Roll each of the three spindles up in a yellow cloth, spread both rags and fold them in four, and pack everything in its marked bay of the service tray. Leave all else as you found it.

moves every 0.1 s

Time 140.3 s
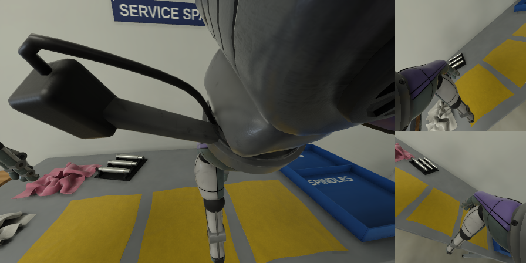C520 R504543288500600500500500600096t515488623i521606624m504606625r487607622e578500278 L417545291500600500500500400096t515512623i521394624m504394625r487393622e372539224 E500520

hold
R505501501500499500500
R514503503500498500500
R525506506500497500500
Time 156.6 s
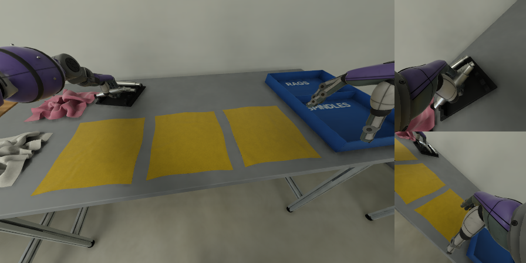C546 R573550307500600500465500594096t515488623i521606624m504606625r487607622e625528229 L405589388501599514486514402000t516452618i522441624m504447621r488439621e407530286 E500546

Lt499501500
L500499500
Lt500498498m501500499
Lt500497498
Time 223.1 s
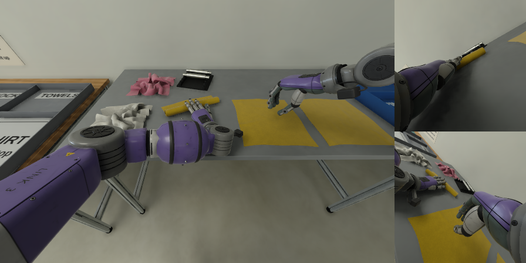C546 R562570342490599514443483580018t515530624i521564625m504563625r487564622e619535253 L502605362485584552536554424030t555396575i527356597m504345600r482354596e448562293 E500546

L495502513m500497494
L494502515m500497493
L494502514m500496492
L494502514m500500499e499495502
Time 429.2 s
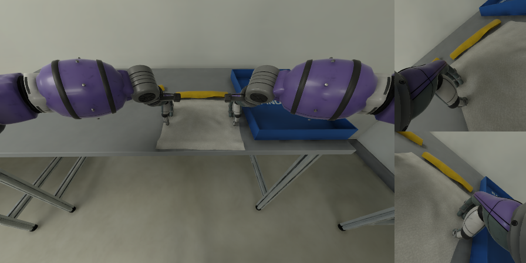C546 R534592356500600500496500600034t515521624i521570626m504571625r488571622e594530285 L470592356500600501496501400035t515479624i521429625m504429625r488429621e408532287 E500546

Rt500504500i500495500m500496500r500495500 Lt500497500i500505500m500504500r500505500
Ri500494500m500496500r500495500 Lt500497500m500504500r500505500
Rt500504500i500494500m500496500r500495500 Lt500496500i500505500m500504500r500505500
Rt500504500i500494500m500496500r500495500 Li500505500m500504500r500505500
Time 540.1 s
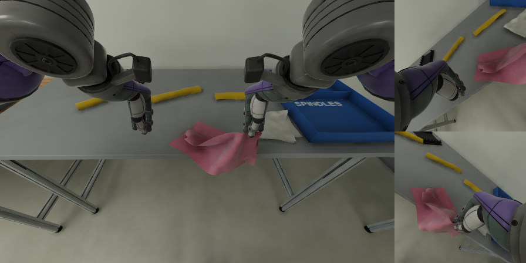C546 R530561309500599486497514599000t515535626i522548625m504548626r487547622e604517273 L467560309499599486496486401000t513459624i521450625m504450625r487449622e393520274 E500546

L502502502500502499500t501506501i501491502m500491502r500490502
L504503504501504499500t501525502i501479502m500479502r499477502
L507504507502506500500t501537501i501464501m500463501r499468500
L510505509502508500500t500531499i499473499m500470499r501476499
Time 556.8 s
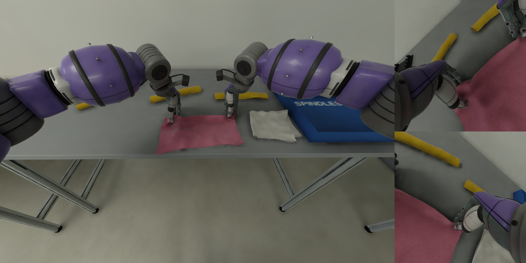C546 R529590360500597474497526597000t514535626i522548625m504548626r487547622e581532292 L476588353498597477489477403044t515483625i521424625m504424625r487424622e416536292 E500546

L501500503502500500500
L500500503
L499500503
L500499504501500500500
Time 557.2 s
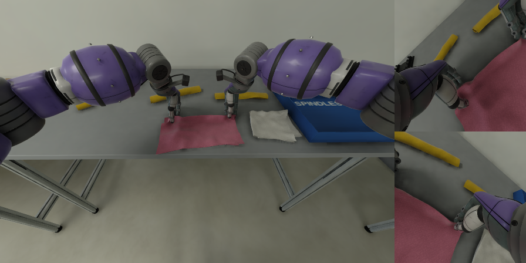C546 R529590360500597474497526597000t514535626i522548625m504548626r487547622e581532292 L476588355498598478489478403044t515483625i521424625m504424625r487424622e417536292 E500546

L501499504
hold
hold
hold
L499496500502500499500
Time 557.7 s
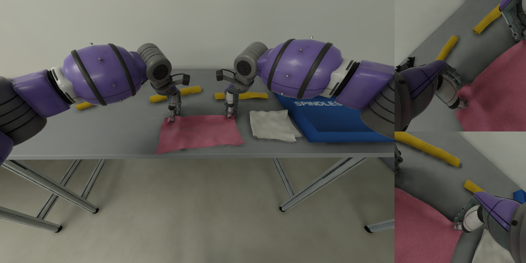C546 R529590360500597474497526597000t514535626i522548625m504548626r487547622e581532292 L476588356498598479489479403044t515483625i521424625m504424625r487424622e417536292 E500546

L498491500504500499500
L497485499507500499500
L496482497509500499500
L493482496509500499500
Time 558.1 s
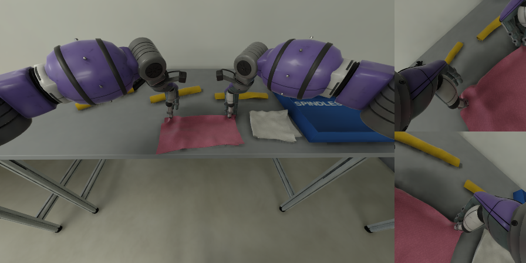C546 R529590360500597474497526597000t514535626i522548625m504548626r487547622e581532292 L475582355499600490489490401044t515483625i521424625m504424625r487424622e413535290 E500546

L492483495509500499500e482492490
L492487495507500499500
L493490495505500500500
L496495497503500500500
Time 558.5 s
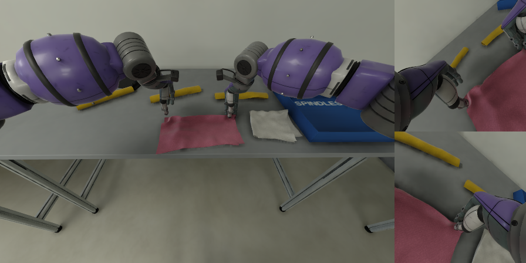C546 R529589360500597474497526597000t514535626i522548625m504548626r487547622e581531292 L472576354500600500489500401044t515483625i521424625m504424625r487424622e407532286 E500546

hold
L500500501
hold
Lt500496500i500503500m500503500r500503500
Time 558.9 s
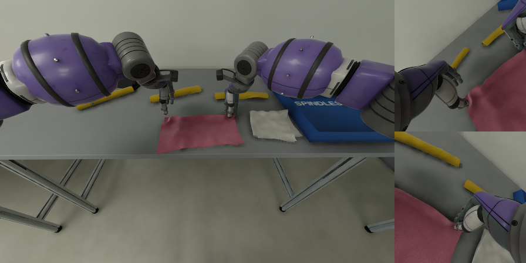C546 R529589360500597474497526597000t514535626i522548625m504548626r487547622e581531292 L472576354500600500489500401044t515483625i521424625m504424625r487424622e406532286 E500546

L500501499500498500500t500494500i500505500m500505500r500505500
L499503498500496500500t500494500i500505500m500505500r500505500
L498505497500494500500t500497500i500501500m500501500
L497505497500493500500t501493498i500504499m500502499r500502500
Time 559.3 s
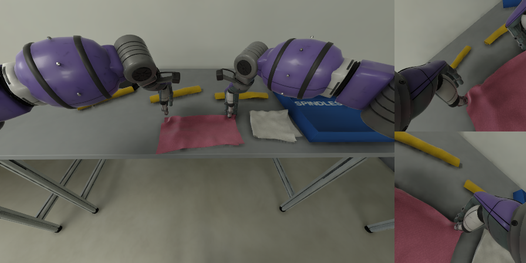C546 R529589360500597474497526597000t514535626i522548625m504548626r487547622e581531292 L471577353500600501495501400033t515477625i521428625m504429625r487429622e406533286 E500546

L497505496500492500500t500498500i500502500m500501500
L497506496500492500500t501494499i500504500m500503500
L497506496500492500500t501490498i500506499m501504499
L497506496500491500500t500503500i500499500m501500500
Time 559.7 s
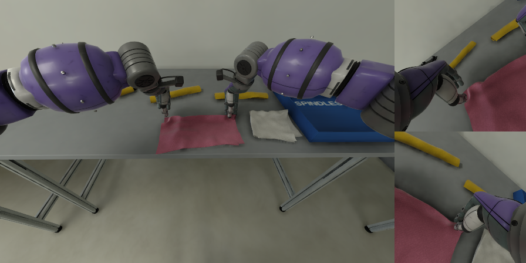C546 R529589360500597474497526597000t514535626i522548625m504548626r487547622e581531292 L470580351500600501507501400020t516468623i521434625m504432624r487430622e407534286 E500546

L498506496500491500500
L498506496500492500500i500496501m500498501
L497506496500492500500
L497506497500492501500
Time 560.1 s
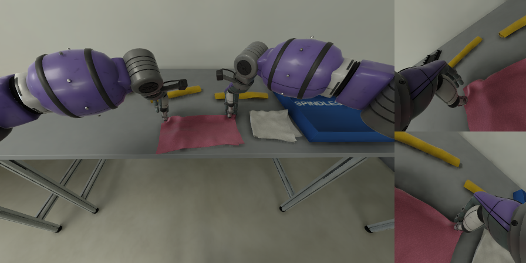C546 R529589360500597474497526597000t514535626i522548625m504548626r487547622e581531292 L469582350500600501520501402031t515476624i521430626m504430625r487430622e407535287 E500546

L497507496500492501500
L497509496500493500500e502501501
L498514496500494500500
L499517496500496500500
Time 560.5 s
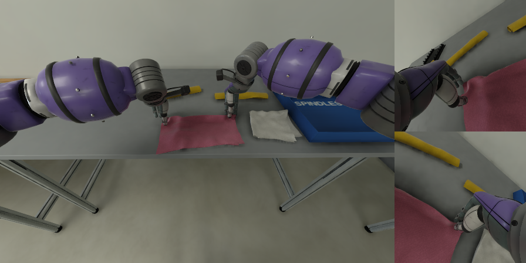C546 R529589360500597474497526597000t514535626i522548625m504548626r487547622e581531292 L468587348500600501529501404031t515476624i521430626m504430625r487430622e408537287 E500546

L499517497500498500500
L499512499
L500507500
hold
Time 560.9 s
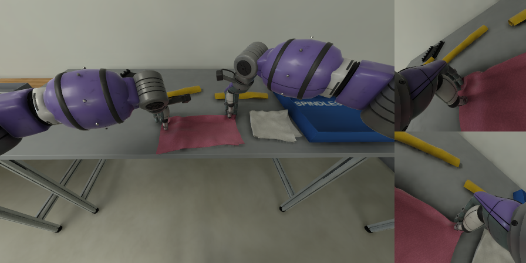C546 R529589360500597474497526597000t514535626i522548625m504548626r487547622e581531292 L468591347500600501530501405031t515476624i521430626m504430625r487430622e408539287 E500546

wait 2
Lt500496501i500506500m500505500r500505500
hold
Lt500495500i500506500m500505500r500505500
Lt500494500i500506500m500505500r500505500
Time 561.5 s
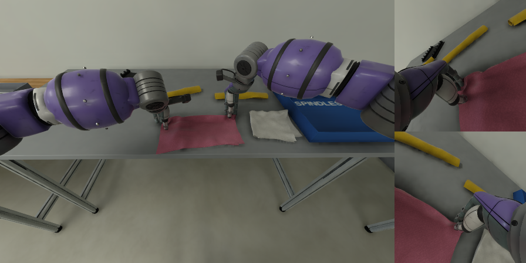C546 R529589360500597474497526597000t514535626i522548625m504548626r487547622e581531292 L468591348500600501530501405022t515473625i521436626m504435625r487435622e408540287 E500546

Lt500494500i500506500m500505500r500505500
Lt500495500i500506500m500505500r500505500
Lt500494500i500506500m500505500r500505500
Lt500494500i500506500m500505500r500505500
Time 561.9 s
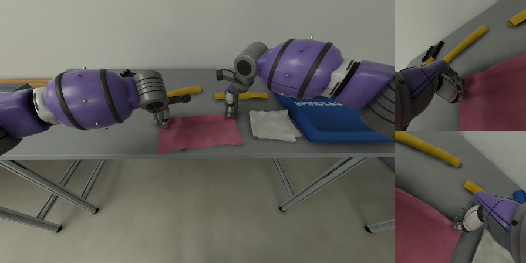C546 R529589360500597474497526597000t514535626i522548625m504548626r487547622e581531292 L468591348500600501530501405009t515466625i521443626m504441626r487441622e408540287 E500546

Lt500494500i500507500m500506500r500505500
Lt500494500i500507499m500506500r500505500
Lt500493499i500508498m500506499r500505500
Lt500491499m500506499r500506500
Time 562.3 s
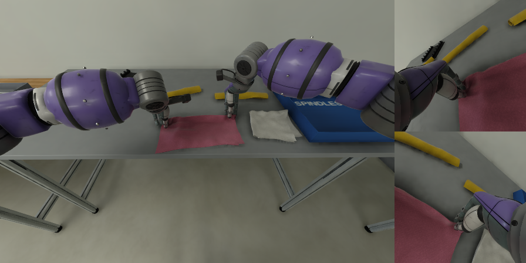C546 R529589360500597474497526597000t514535626i522548625m504548626r487547622e581531292 L468591348500600501530501405001t515463626i522447626m504447626r487447622e408539287 E500546

Lt500495498i499504498m500502499r500506500
Lt500490497i499507498m500503498
Lt501485495i498510497m500505498
Lt501481494i499510496m500506497
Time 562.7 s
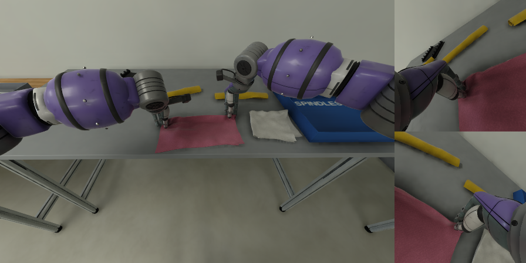C546 R529589360500597474497526597000t514535626i522548625m504548626r487547622e581531292 L468591348500600501530501405000t515463626i522449626m504448626r487453622e408539287 E500546

hold
hold
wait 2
L500497501
L500494503500501500500
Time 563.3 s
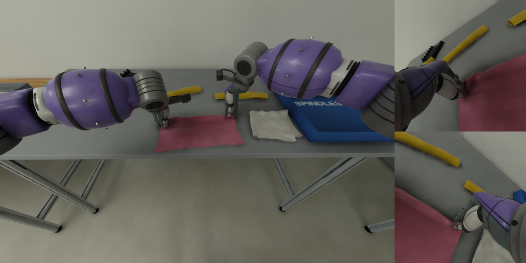C546 R529589360500597474497526597000t514535626i522548625m504548626r487547622e581531292 L468591348500600501530501405000t515464626i522449626m504449626r487453622e408539287 E500546

L500490505499502500500
L499487507499503500500
L499487509499504500500
L499488510498505499500
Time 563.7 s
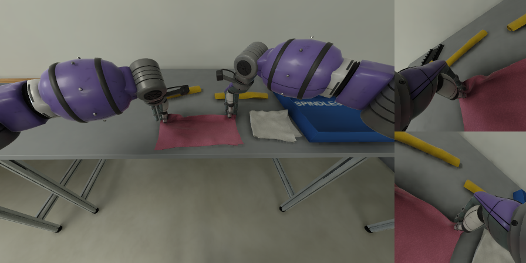C546 R529589360500597474497526597000t514535626i522548625m504548626r487547622e581531292 L467586350500600500526500404000t515464626i522450626m504449626r487453622e408537287 E500546

L499489511497506499500
L498490512497506499500
L499492510498505499500
L499494507499503500500
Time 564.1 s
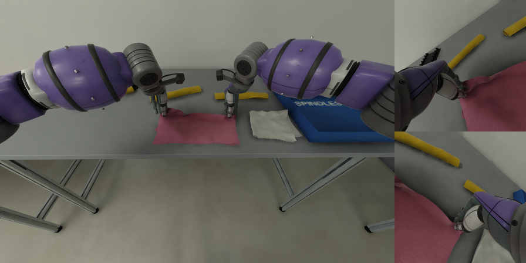C546 R529589360500597474497526597000t514535626i522548625m504548626r487547622e581531292 L467583354501600496519496402000t515464626i522450626m504449626r487453622e409535288 E500546

L500497504e500495500
hold
hold
hold
hold
